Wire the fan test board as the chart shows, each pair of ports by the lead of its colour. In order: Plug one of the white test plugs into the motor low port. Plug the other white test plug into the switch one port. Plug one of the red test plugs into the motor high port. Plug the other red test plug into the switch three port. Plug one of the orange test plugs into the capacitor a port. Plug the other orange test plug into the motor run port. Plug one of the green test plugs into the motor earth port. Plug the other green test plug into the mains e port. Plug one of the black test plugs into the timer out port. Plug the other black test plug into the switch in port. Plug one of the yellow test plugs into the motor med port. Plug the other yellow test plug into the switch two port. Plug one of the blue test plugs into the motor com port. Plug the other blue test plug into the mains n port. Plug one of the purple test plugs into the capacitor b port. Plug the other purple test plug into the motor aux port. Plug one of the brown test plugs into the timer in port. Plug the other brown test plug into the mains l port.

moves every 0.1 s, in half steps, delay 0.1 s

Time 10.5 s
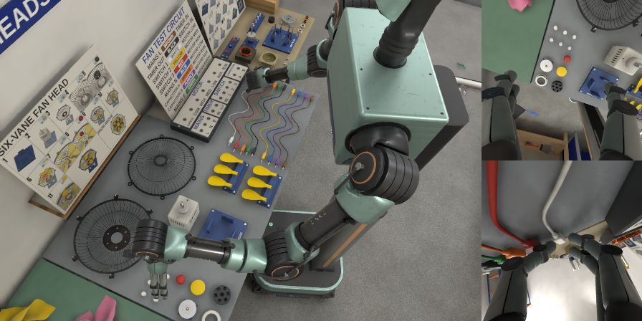C560 R539814548525566571423469555019t500481646i512518647m488518647e579723481 L457750309500600500505500600126t500575645i512426647m488426647e533716308

Rt500497501
hold
Rt500498500
hold
R504500499
R504502499
R506506499
R505508497
R503510497
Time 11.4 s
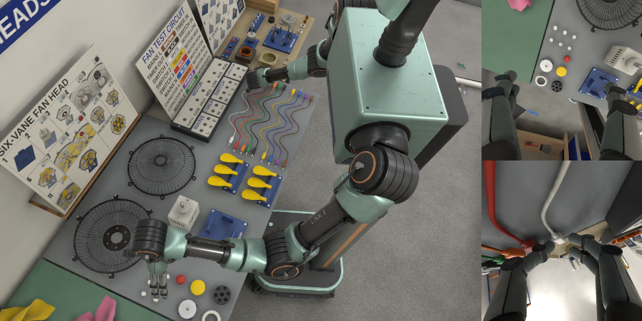C560 R539814549525565571423469555019t500481645i512518647m488518647e578723481 L457750309500600500505500600126t500575645i512426647m488426647e533716308

R503512497
R502500501
Rt500495501
Rt500495501
hold
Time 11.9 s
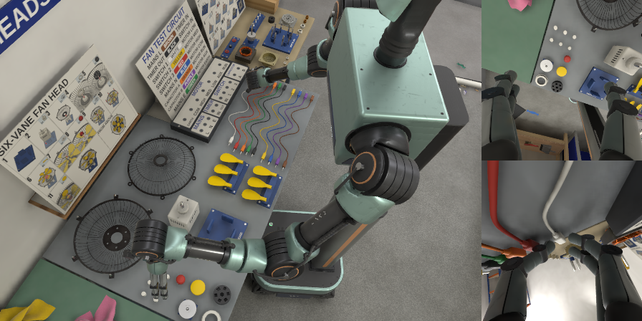C560 R539814549525566571423469555019t500481645i512518647m488518647e578723481 L457750309500600500505500600126t500575645i512426647m488426647e533716308

Rt500497501
hold
R505500497
R505502495
hold
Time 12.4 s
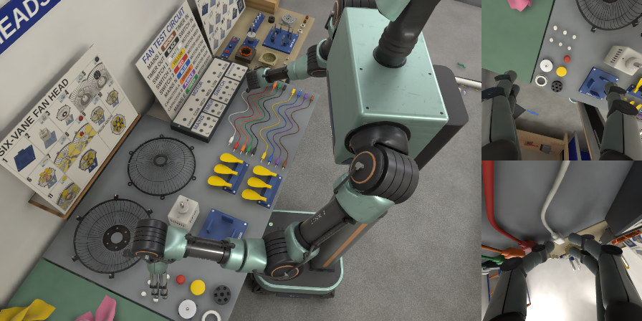C560 R539814549525566571423469555020t500480646i512518647m488518647e579723481 L457750309500600500505500600126t500575645i512426647m488426647e533716308

R501504496t500498501
R500504498t500504500i500495500m500495500
R498504499t500505500
R498502500t500505500i500495500m500495500
R498500500t500505500i500495500m500495500
